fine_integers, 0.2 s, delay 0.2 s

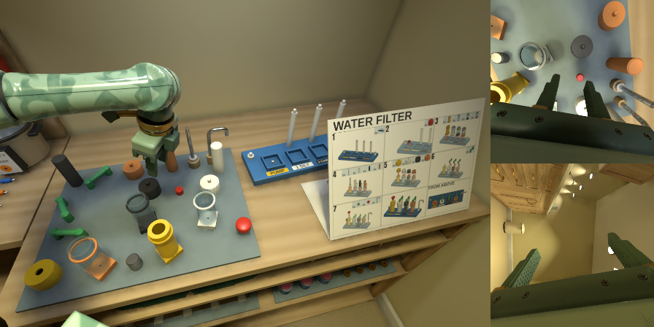R -190 -203 745, -79 54 29, 0 -47 88, 110. L 437 355 1020, -2 25 -97, 99 10 1, 40. Base. Camera 128 27 1425, 67 23 -71, 33 -94 0
-19009,-20300,74458,10394,-12704,-21269,11000,43693,35514,102032,-19756,-21905,-2533,3998,0,0,0

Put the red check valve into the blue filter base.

-19073,-20331,74431,10408,-12705,-21269,11000,43600,35475,102088,-19762,-21914,-2550,3998,2106,-471,-386
